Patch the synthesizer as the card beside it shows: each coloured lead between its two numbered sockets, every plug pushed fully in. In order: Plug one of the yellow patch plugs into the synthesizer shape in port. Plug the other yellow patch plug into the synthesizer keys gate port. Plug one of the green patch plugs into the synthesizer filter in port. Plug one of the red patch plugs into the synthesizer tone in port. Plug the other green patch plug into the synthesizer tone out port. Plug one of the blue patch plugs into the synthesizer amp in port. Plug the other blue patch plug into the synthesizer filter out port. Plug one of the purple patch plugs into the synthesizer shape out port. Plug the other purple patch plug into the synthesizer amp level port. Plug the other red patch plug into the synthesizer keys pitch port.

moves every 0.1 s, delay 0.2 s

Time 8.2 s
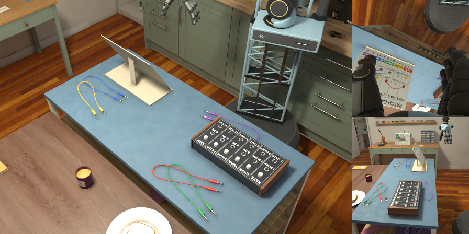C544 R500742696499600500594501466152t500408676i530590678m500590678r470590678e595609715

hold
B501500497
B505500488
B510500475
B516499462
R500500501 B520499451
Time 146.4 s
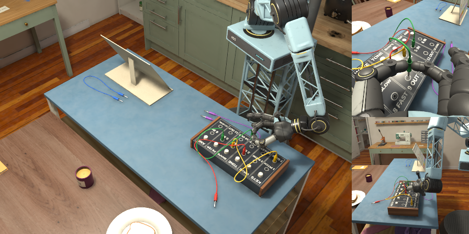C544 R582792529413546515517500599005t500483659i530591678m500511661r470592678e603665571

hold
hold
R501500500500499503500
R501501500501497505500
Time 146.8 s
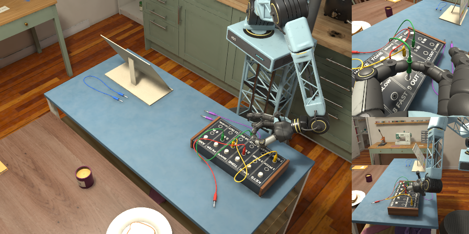C544 R582792528413546515517500599005t500483659i530593677m500511661r470593677e603665571

R503502500501495509500t500509494i500501499m500486491r500501499
R502503501501493511500t500508495m500487492
R503504501501492513500t500509494m500486491
R503504501501492514500t500508495i500501500m500487492
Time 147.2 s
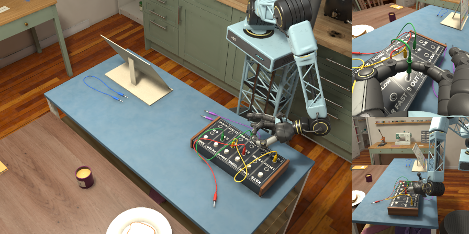C544 R583793528407537509510500599005t500483659i530594676m500511661r470594676e609669569

R503503501501493514500t500509494m500486491
R503503501500493513500
R502503500500493512500t500509495m500486492r500500501
R502503501500494510500m500487492
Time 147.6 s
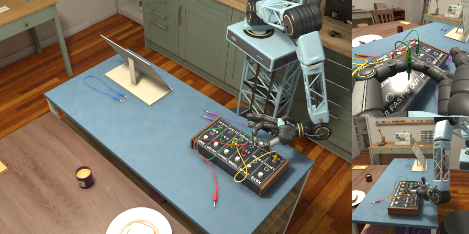C544 R584794528402518500500500600005t500483659i530595676m500511661r470594676e619677566

R502503501500495508500
R501501501499497505500
hold
R499500500500500501500
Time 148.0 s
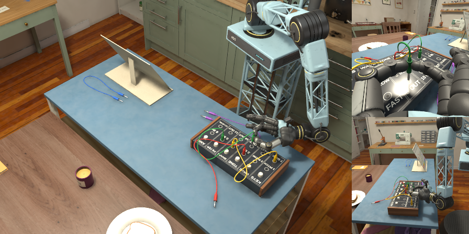C544 R585794528400507493493501600005t500483659i530595676m500511661r470594677e625682565

hold
hold
R500502501
R499504501
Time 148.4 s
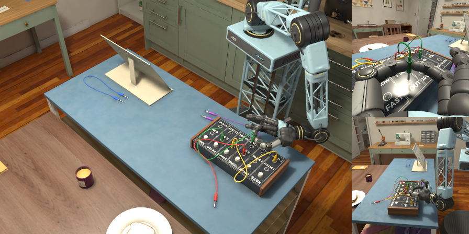C544 R584795528400506493493500600005t500483659i530595676m500511661r470594677e625683565

R499505501500500499500
R499503500
R499503501
R500504500
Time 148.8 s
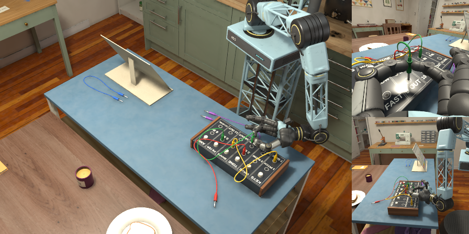C544 R584796528401507493493501600005t500483659i530595676m500511661r470594677e625684565

R500505500t500509494m500486491
R500505501t500511493m500484490r500500499
R500504501t500513491m500481488
R500504501t500515490m500479487
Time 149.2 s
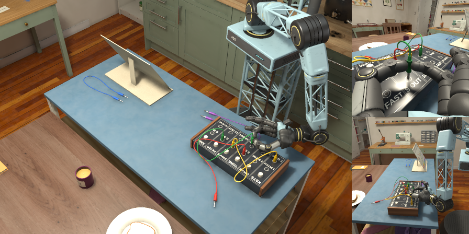C544 R584798528401507493493501600005t500483659i530595676m500511660r470594677e625686564

R500505501t500516489m500477485r500501500
R500505501t500518487m500475483e497505498
R500505501
R500506501
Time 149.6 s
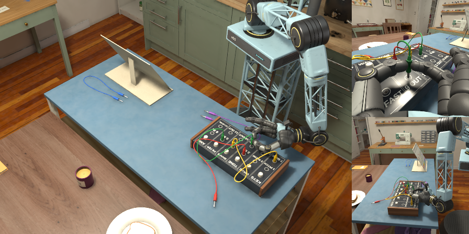C544 R584799528400507493493501600004t500483660i530595676m500510660r470595676e625687563

Rm500476484
R499503501
R498501501500500500500t500518489m500482489
Rt500517490
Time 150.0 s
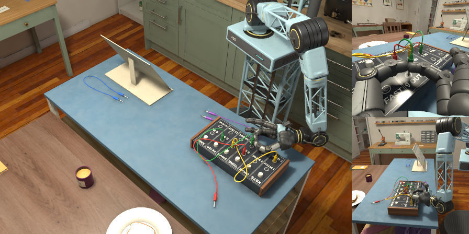C544 R585801528401507493493501600000t500485658i530595676m500503655r470595676e625688563

hold
R500500500t500518489
hold
R499500501
Rt500515491i500501500m500484491r500501500
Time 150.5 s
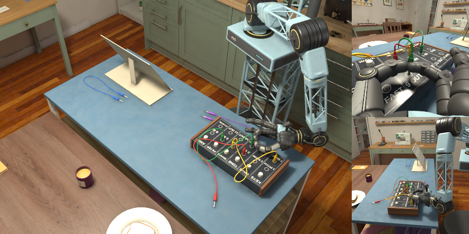C544 R585801528401507493493501600000t500486658i530595676m500503656r470595676e625689563

R500500500t500513492i500503499m500487493r500503499
Rt500511494i500505497m500490496r500505497
Rt500508495i500507496m500494497r500507496
R499499501i500508496r500508496
